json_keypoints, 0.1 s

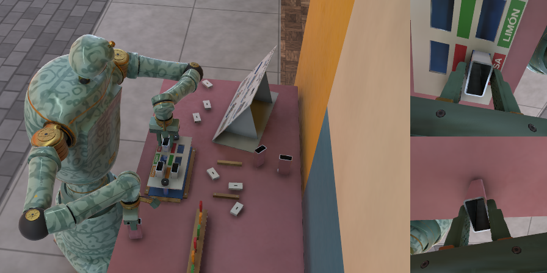R 403 -297 902, -1 0 -100, 39 -92 -1, 25. L 362 87 910, 0 1 -100, -98 -21 0, 36. Base. Camera 918 -1088 2244, -22 67 -71, 94 33 1
{"right": {"points": [404.1, -297.6, 1022.3, 394.5, -276.4, 902.5, 412.1, -317.7, 902.2]}, "left": {"points": [362.4, 86.4, 1030.3, 335.2, 81.4, 910.2, 389.7, 93.1, 910.3]}, "base": [0.0, 0.0, 0.000]}

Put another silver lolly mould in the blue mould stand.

{"right": {"points": [403.0, -294.2, 1040.4, 398.4, -285.0, 920.4, 407.1, -303.0, 920.4]}, "left": {"points": [363.1, 87.3, 1046.9, 336.0, 81.9, 926.9, 390.3, 94.3, 927.0]}}
